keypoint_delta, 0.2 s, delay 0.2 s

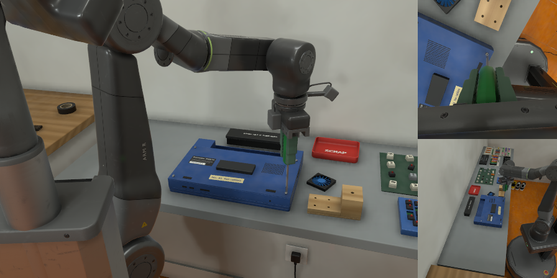R 154 465 772, 0 100 0, 18 0 -98, 24. Base. Camera 1438, -3 47 88, 100 5 0

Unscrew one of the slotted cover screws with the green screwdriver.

R501505503513499475484499524 B500500500
